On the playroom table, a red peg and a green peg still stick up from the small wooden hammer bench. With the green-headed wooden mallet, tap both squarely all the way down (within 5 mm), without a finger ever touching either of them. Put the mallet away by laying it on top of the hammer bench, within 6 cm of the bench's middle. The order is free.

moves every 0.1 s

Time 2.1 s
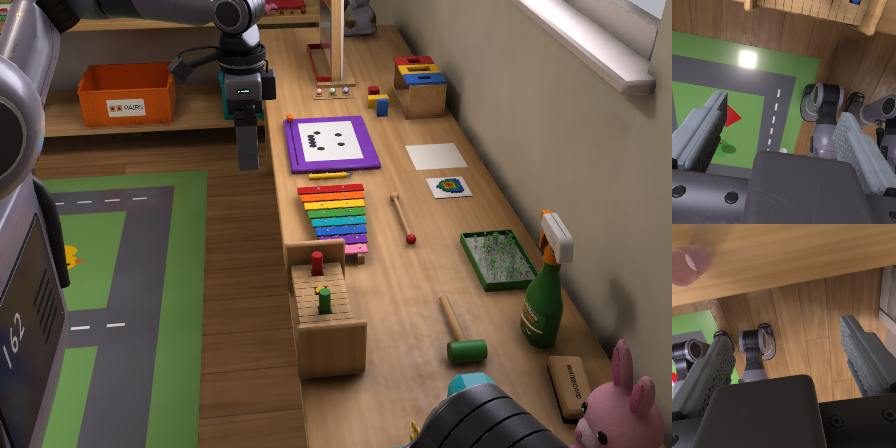C533 R517622302500600500512500401094e456584267 L466619485500600500512500401094e396566503

L500500500500500500478
L498501506501502499500
L494503515502505499500
L489507529504510497500
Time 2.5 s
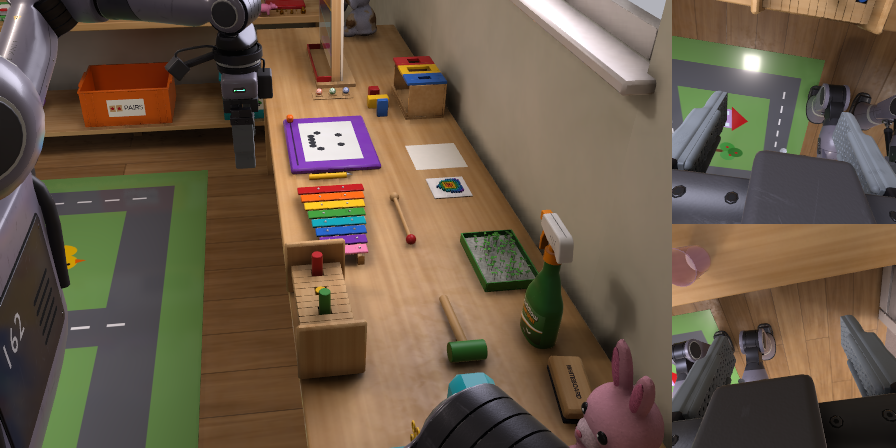C533 R517622302500600500512500401094e456584267 L465620490502600502508501400094e394568505

L484511543506515496500
L485516549507519494500
L490519548509521494500
L496522541510521494500
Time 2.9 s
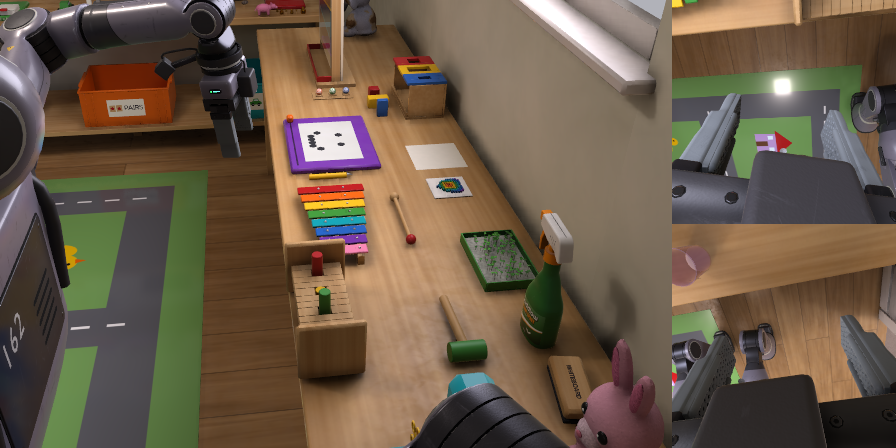C533 R517622302500600500512500401094e456584267 L460627509512599510481512403072e384587513

L504522529509521495500e490535507
L510522520508519495500e488501499
L515523515509519494500e491494498
L525530509509522493500e500511502
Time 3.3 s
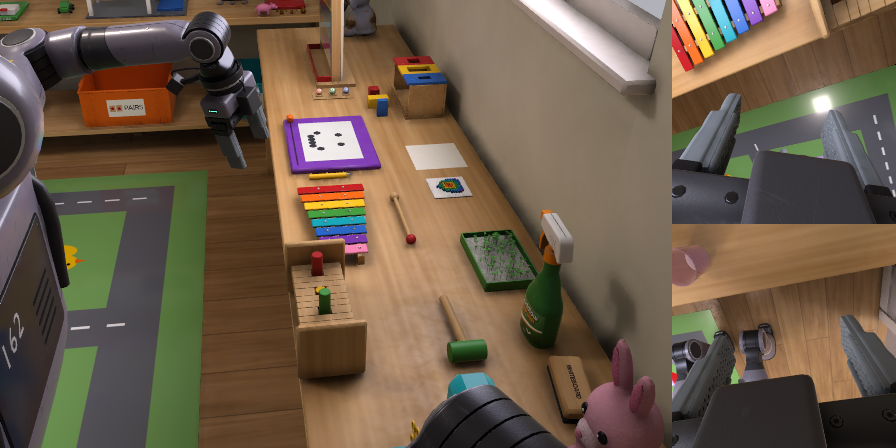C533 R517622302500600500512500401094e456584267 L465637518525596516456526414072e380595514

L536536499509524493500e514532505
L543537489510524493500e527558505
L546534481509521493500
L549531476507518493500
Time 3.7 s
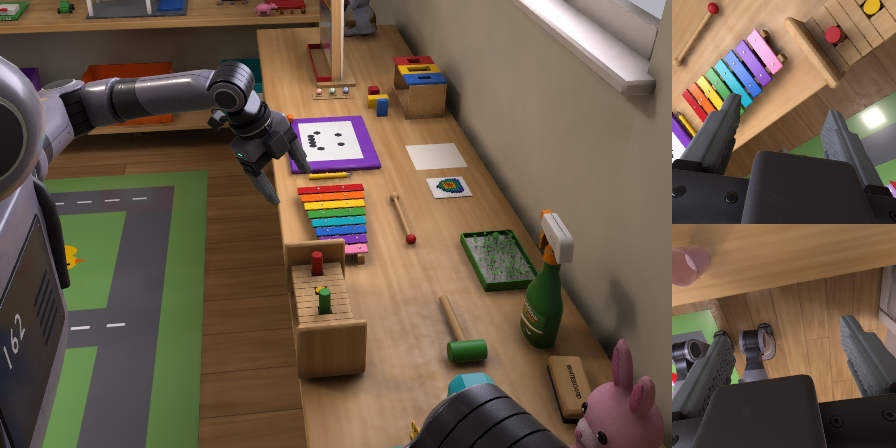C533 R517622302500600500512500401094e456584267 L482652513539590518434541437072e390616515

L548530472507516494500
L547528470506515495500
L546527469505514496500
L547527468505513496500
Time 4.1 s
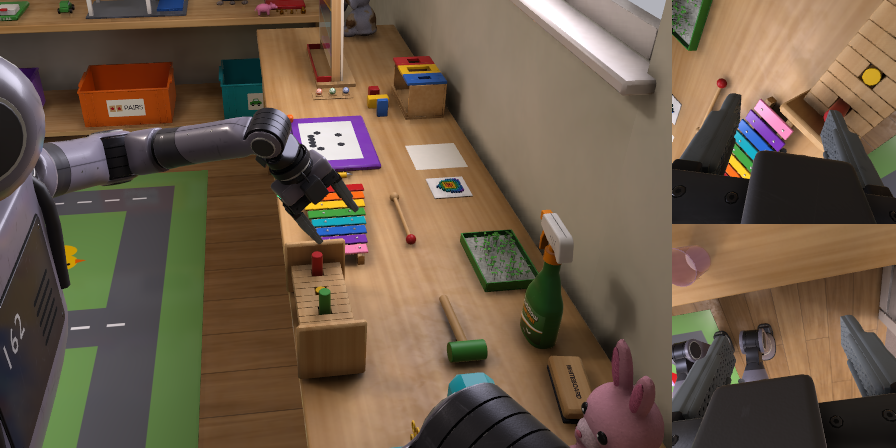C533 R517622302500600500512500401094e456584267 L502664500549586516425550456072e406635509

L546526467505512496500
L545524466505511496500
L545524465504510496500
L544524465504510496500
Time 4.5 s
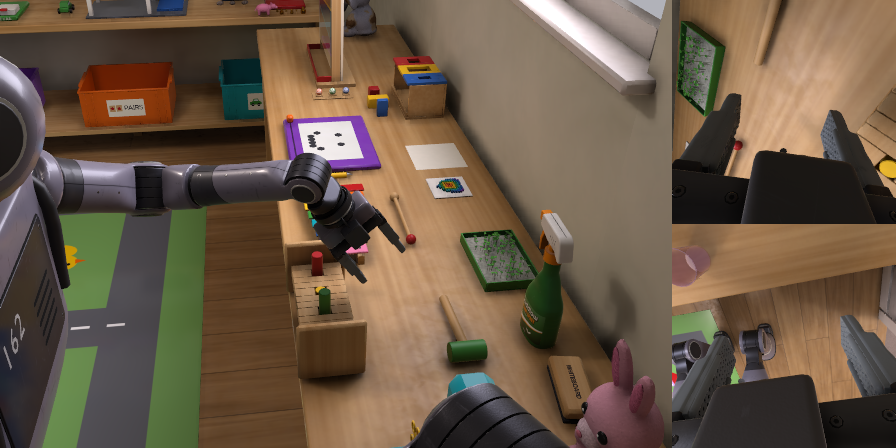C533 R517622302500600500512500401094e456584267 L522674486555582513422557472072e421644498

L543524466503509497500
L542523466503509497500
L536519471503508497500
L526514479502505498500
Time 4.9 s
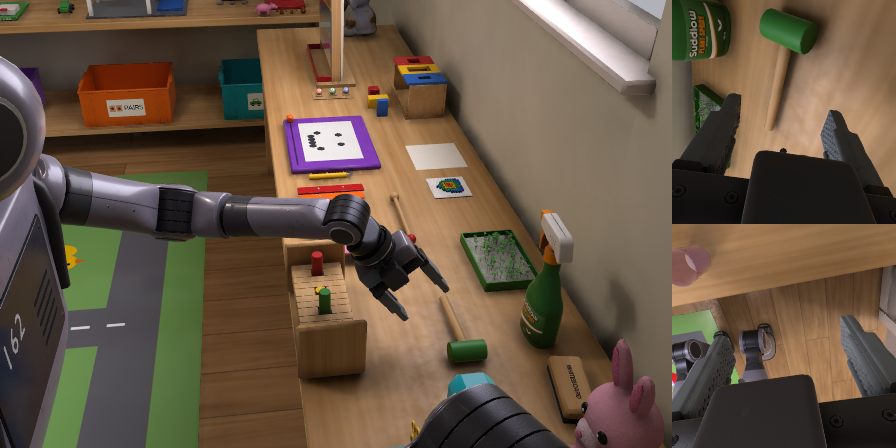C533 R517622302500600500512500401094e456584267 L538682472560579510422561485072e434647486

L515509488501503499500
L507505495500501499500
hold
hold
hold
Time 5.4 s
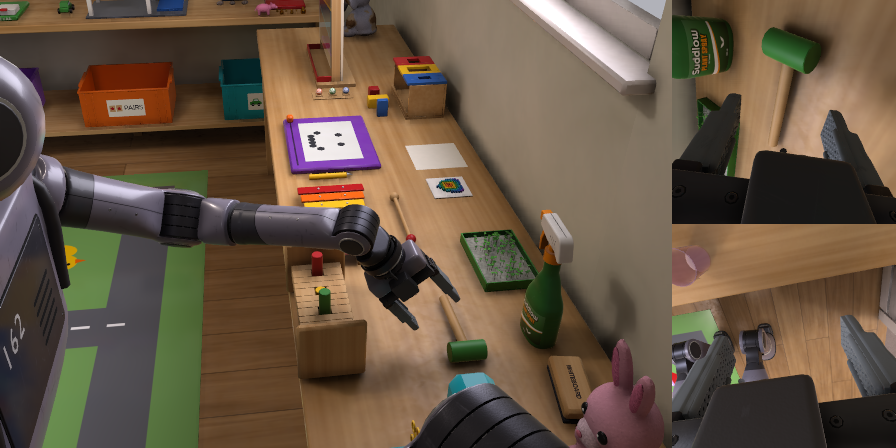C533 R517622302500600500512500401094e456584267 L541684470561579509422562487072e437648482

hold
hold
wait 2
L504506502500500501460
L509514504500500502460
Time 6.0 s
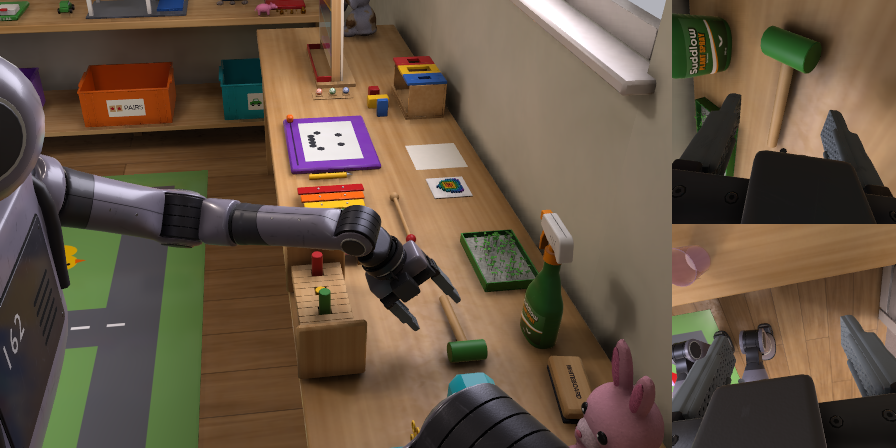C533 R517622302500600500512500401094e456584267 L542686471560579509422561487072e438648482

L517523506500500502460
L522527507500500502500
L520526505500500501460
L516521503
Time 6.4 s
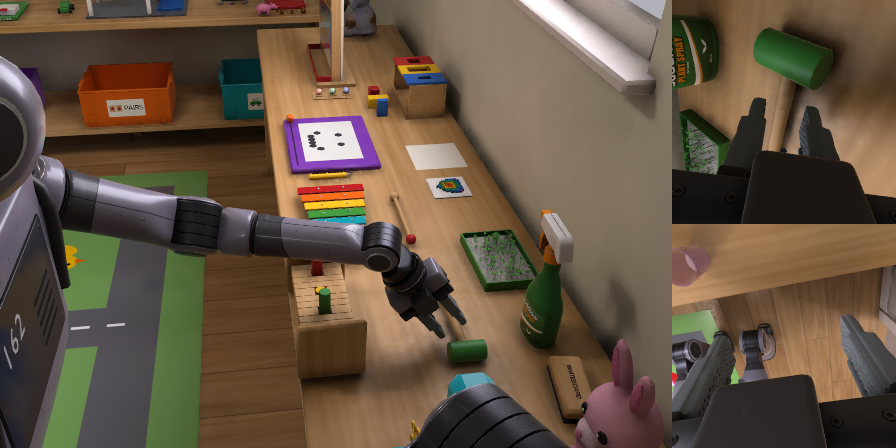C533 R517622302500600500512500401094e456584267 L550696473558581509420559486032e445646473

L512517502
L509513501500500500489
L506508501
L504504501
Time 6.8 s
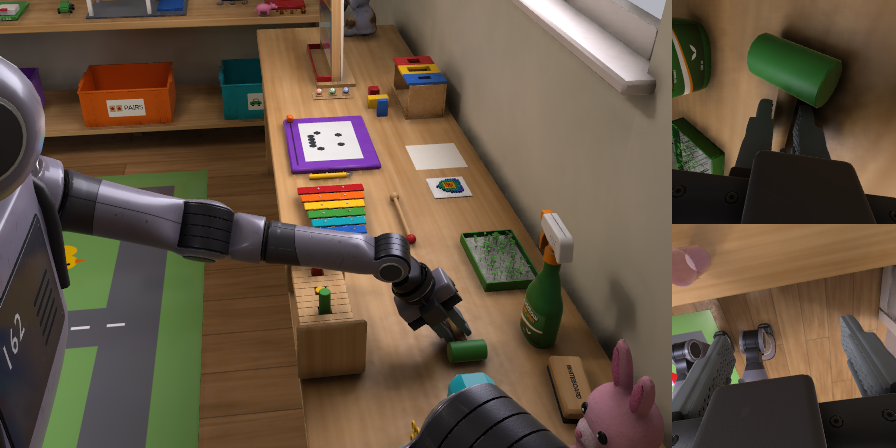C533 R517622302500600500512500401094e456584267 L553701474558581509420559486021e450643467

hold
L500502500500500500479
hold
hold
hold
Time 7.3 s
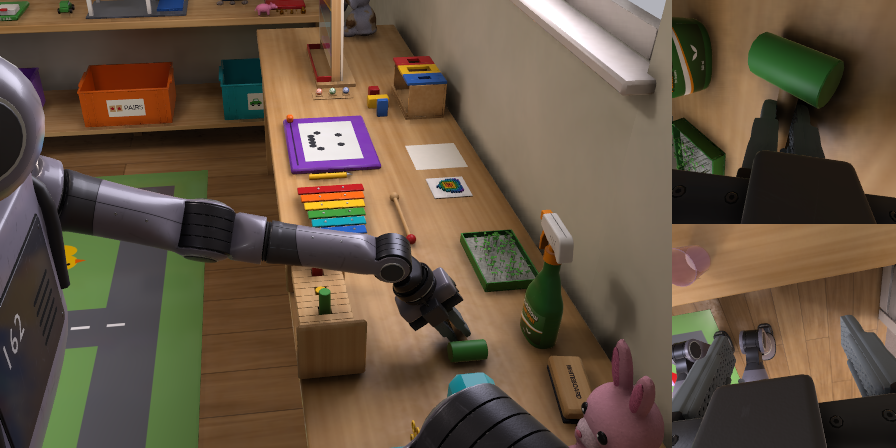C533 R517622302500600500512500401094e456584267 L553701474558581508421559486015e451643466

hold
hold
L497492499
L492481499500499501500
L486466501495495501500
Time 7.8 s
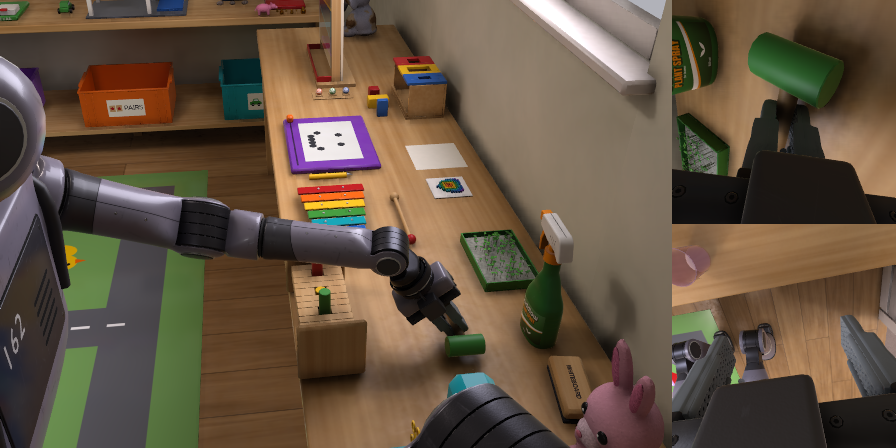C533 R517622302500600500512500401094e456584267 L551696473558581509420558485014e448644469

L481457502490490502500
L479455505485485503500
L479458506481482504500
L479461507479481504500
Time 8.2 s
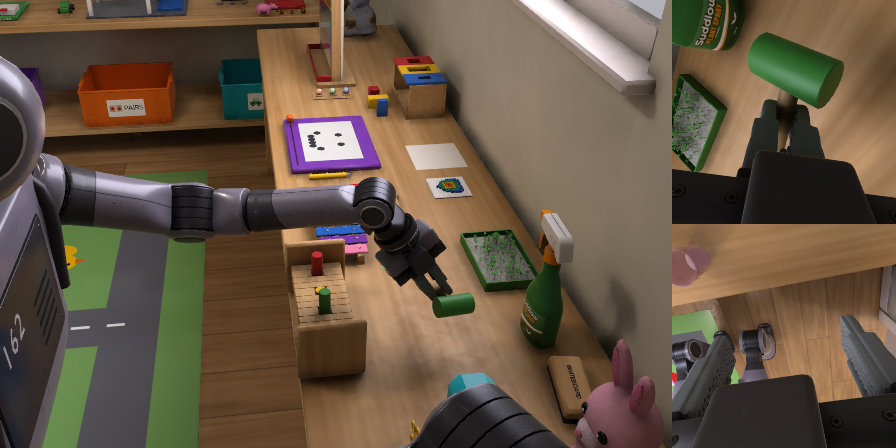C533 R517622302500600500512500401094e456584267 L542678475553585502425548456015e443643479

L478462507479480504500
L478465507479480504500
L478469507479480504500
L478474507479480504500
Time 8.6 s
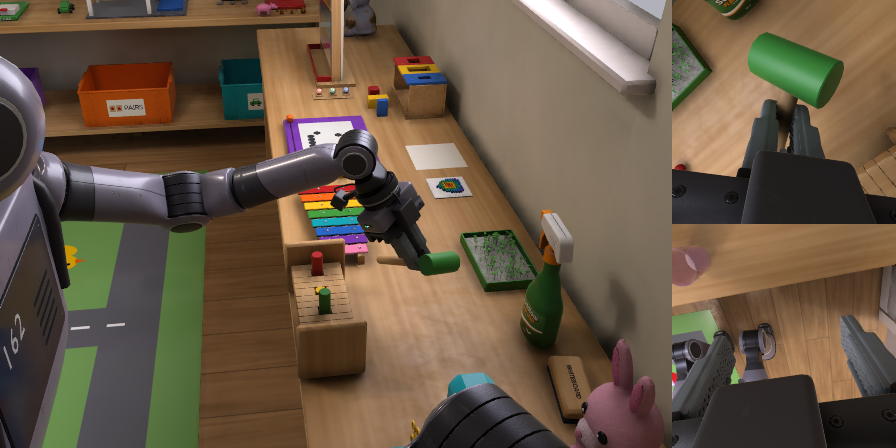C533 R517622302500600500512500401094e456584268 L533664478549587491440526425015e439642485

L478478507479480504500
L477483506479480504500
L476487506479480504500
L476491505480481504500
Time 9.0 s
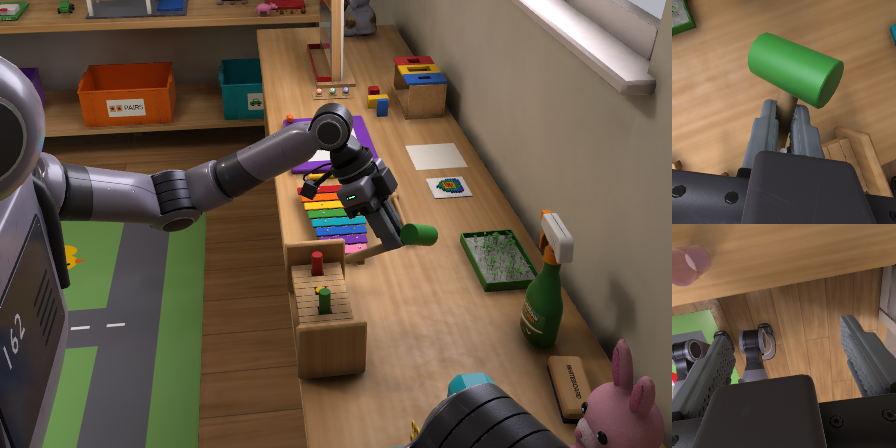C533 R517622302500600500512500401094e456584268 L523657481549585479464498407015e433644489

L476494506480481504500
L476496506480481504500
L476496506480481504500
L477496506479481504500
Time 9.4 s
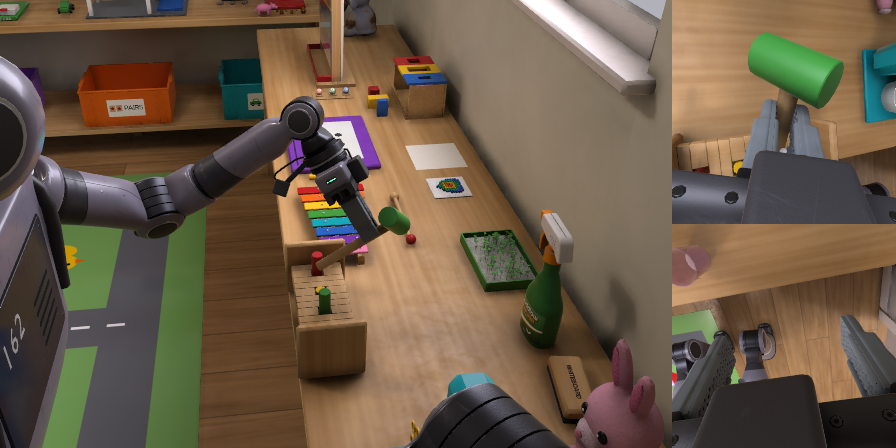C533 R517622302500600500512500401094e456584267 L513655483551580469491469405015e425649492

L477496506479480504500
L477498506480480504500e476512503
L476501506480481504500
L476503507479481504500
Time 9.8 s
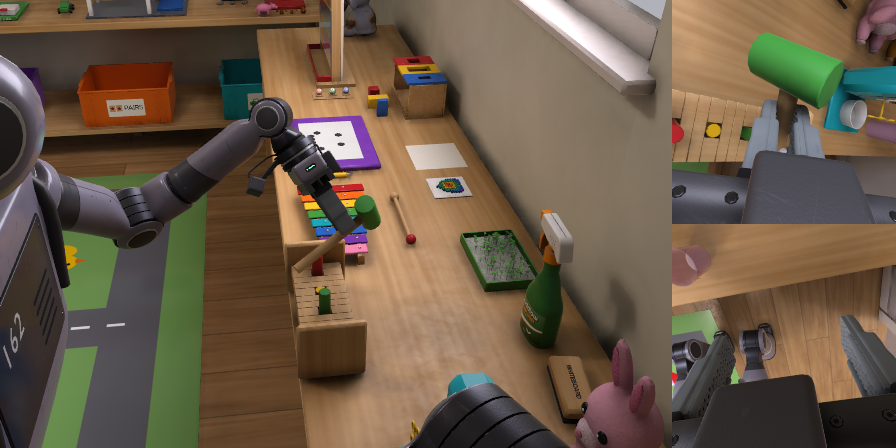C533 R517622302500600500512500401094e456584267 L503655486557573461519443420014e415655493

L477505507479481504500
L478507507480481504500
L477509507480481504500
L477511507481481504500
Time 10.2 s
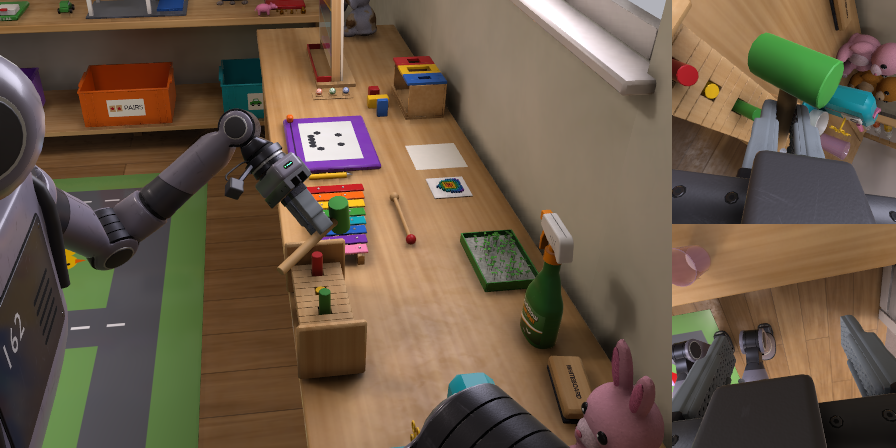C533 R517622302500600500512500401094e456584267 L494658489564564458541425449015e404662489

L479512507482482504500
L483511505485486503500
L489508504489490502500
L495504502
